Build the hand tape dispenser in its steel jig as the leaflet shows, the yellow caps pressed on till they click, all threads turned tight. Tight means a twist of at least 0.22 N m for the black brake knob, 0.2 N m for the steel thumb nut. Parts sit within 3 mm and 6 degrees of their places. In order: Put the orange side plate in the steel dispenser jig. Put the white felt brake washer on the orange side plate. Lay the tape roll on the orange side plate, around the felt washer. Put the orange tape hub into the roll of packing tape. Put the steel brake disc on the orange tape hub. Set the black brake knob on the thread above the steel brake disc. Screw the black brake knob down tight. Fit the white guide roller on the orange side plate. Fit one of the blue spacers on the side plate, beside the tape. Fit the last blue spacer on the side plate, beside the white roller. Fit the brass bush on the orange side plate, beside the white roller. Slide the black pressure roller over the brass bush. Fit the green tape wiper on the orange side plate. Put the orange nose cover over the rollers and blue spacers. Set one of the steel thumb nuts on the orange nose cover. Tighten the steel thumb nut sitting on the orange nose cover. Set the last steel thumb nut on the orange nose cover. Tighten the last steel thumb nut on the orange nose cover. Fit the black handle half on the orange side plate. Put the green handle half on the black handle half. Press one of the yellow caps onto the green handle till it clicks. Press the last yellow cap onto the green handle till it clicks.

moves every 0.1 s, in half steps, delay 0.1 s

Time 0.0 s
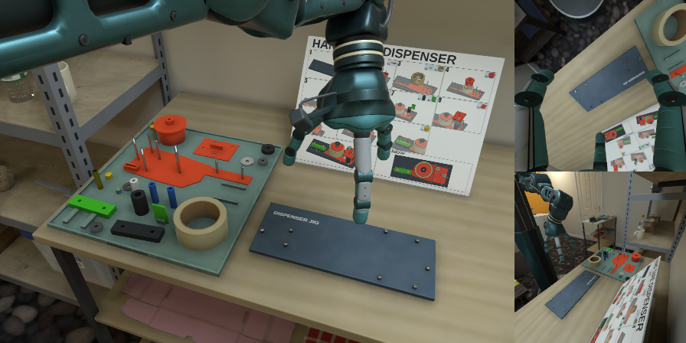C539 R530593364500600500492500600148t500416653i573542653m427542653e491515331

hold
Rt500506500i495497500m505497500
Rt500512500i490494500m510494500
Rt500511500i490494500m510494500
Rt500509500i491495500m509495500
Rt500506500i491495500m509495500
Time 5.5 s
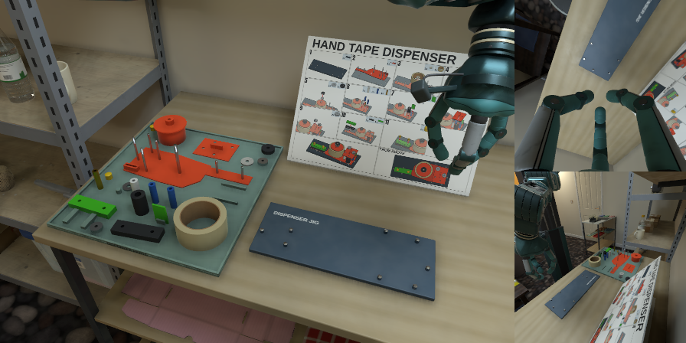C539 R574593372500600500534500594023t500480652i517510653m483510653e524516359

hold
hold
hold
hold
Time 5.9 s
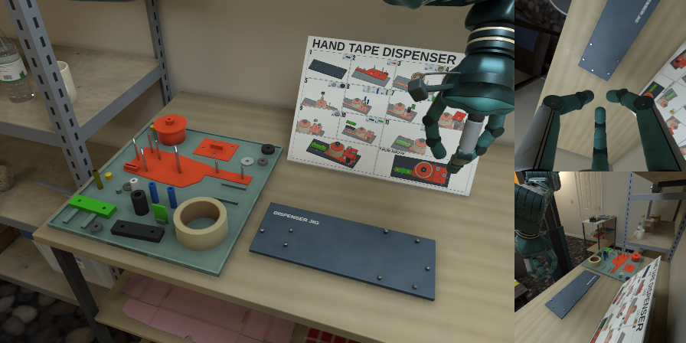C539 R573593372500600500534500594023t500480652i517510653m483510653e524516359

hold
hold
R499498499
hold
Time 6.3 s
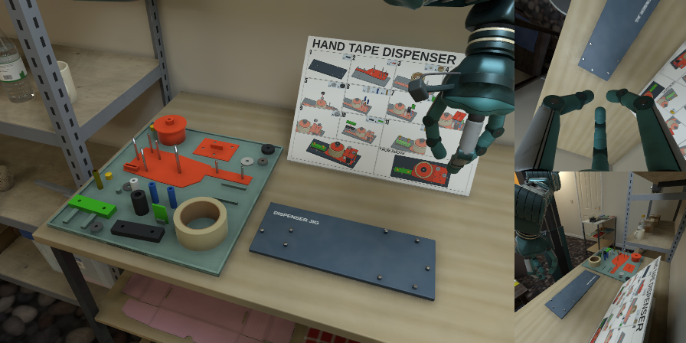C539 R573593373500600500534500594023t500480652i517510653m483510653e524516359

R501508501
R500524503500500497500
R498536504503502494500
R500526506
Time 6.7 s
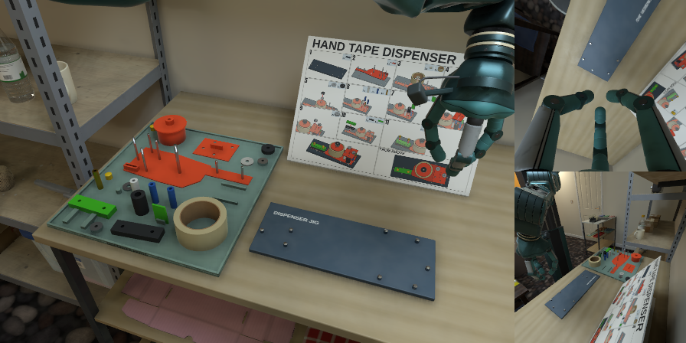C539 R574596373501600500534500594023t500480652i517510653m483510653e524518359

hold
hold
hold
R501500501
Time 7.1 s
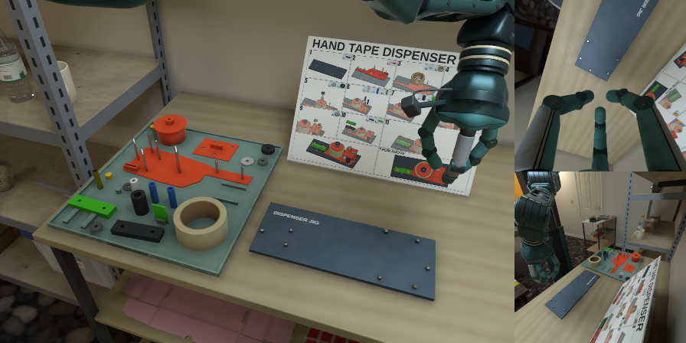C539 R574599373503600502535498594023t500480652i517510653m483510653e523519359

R500502508500502497500
R498508524503504494500
R496512542507508490500
R492518558509512486500
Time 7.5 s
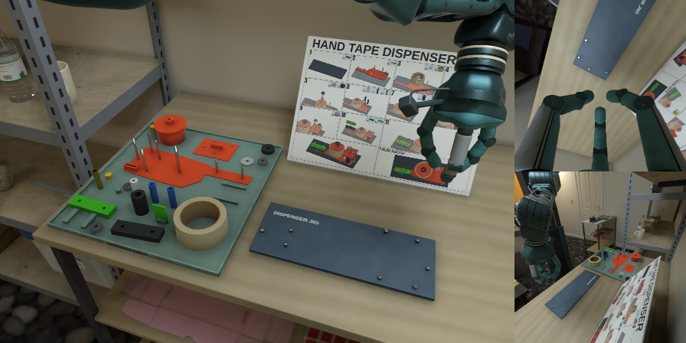C539 R574599376505600502536496593023t500480652i517510653m483510653e523521360

R487520573510518485500
R480524589513522485500
R473528598517526483500
R464528610519528482500e457546536
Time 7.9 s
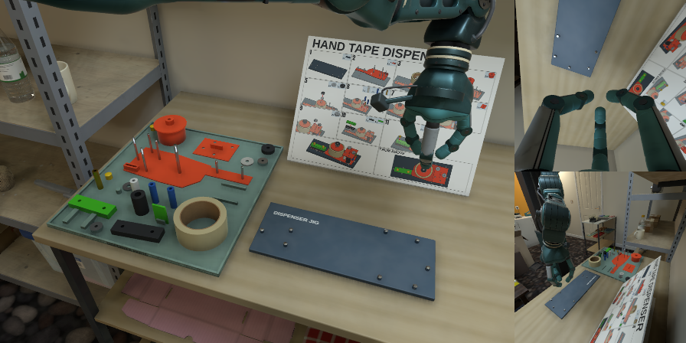C539 R571604391516598508546485588023t500480652i517510653m483510653e518525366

R450528615520532483500e450556537
R433528615521536488500e444558534
R418528614523538492500e440556533
R403530607521540496500e433558528
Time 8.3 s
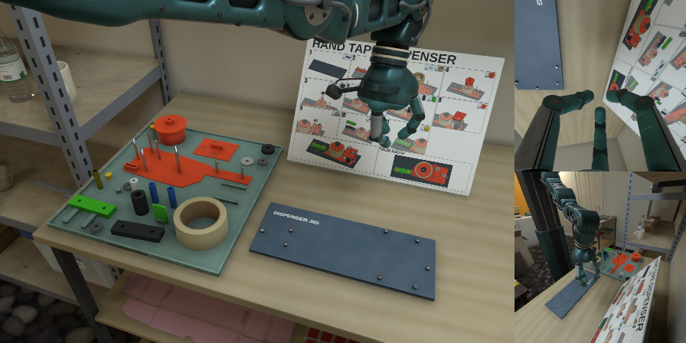C539 R561610415530594516562468571023t500480652i517510653m483510653e508535374

R386528598521542502500
R372526587520542506500
R360526574517542512500
R350526558512540516500
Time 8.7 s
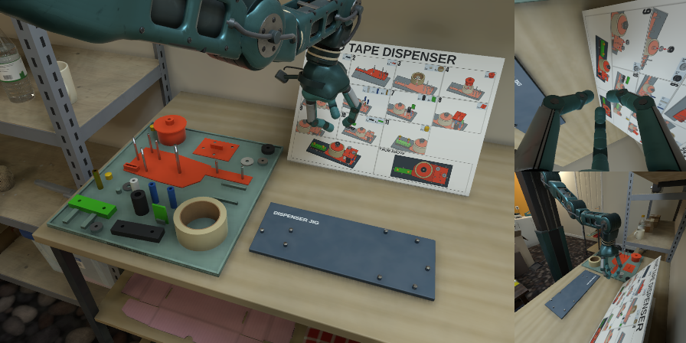C539 R534616438536591519582459540023t500480652i517510653m483510653e489551380

R343524545508538520500
R341520528505536523500
R344516514502532526500
R350514500498528527500
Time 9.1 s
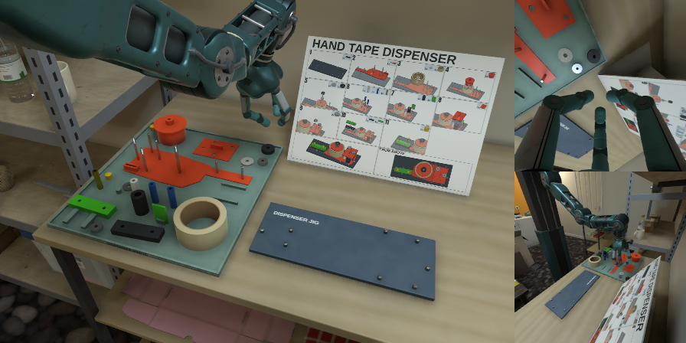C539 R500621446527595515595471513023t500480652i517510653m483510653e474562379

R357508490494524525500
R369506482492520524500
R384502478491518522500
R403500477491514520500
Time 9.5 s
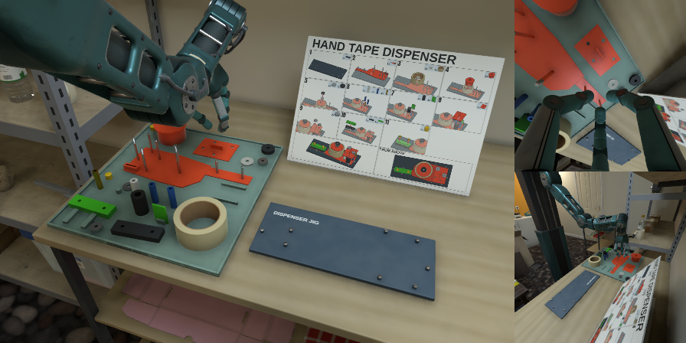C539 R473623444514599508599486499023t500480652i517510653m483510653e465568376

R423500477491510517500
R441500479493506513500
R462498487494504508500
R479500493497502506500
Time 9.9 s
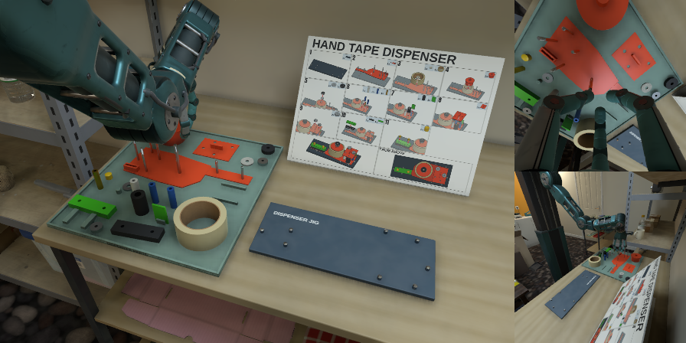C539 R455623439502600501600498491023t500480652i517510653m483510653e459572373

hold
hold
hold
R499508496
R497520491
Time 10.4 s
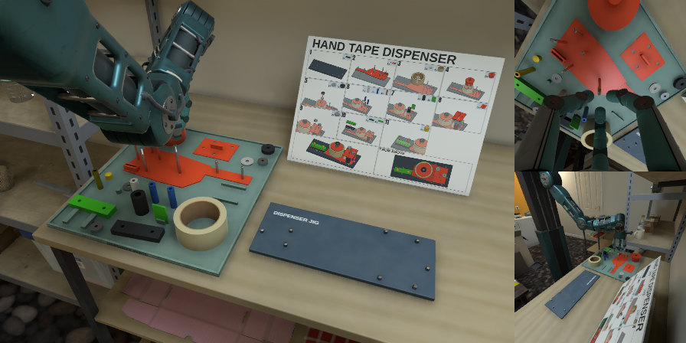C539 R452623438500600500600500490023t500480652i517510653m483510653e459572372

R496536493
R499546496
R500546497
R500540500
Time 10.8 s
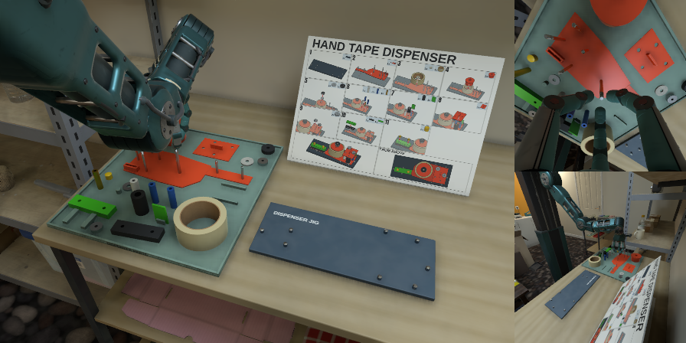C539 R452629437500600500600500491023t500480652i517510653m483510653e458574371

R501528501
R501518501
R500508500
hold
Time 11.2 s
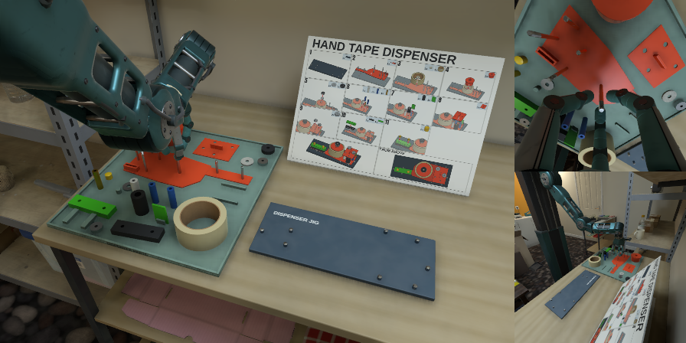C539 R452636437500600500600500490023t500480652i517510653m483510653e458574371

hold
R500488500
R501476501
R503462503
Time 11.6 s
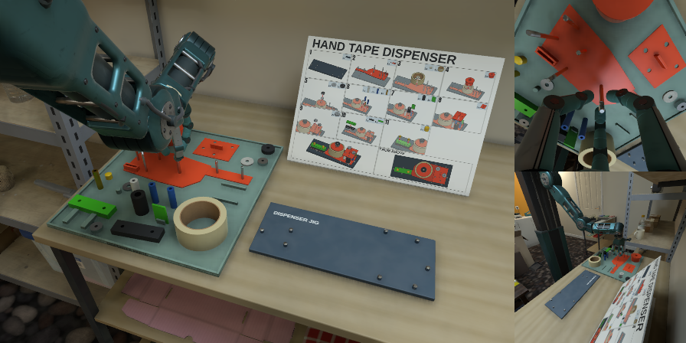C539 R452635437500600500600500490023t500480652i517510653m483510653e458574370

R503454506
R501454504
R503462503
R501474501
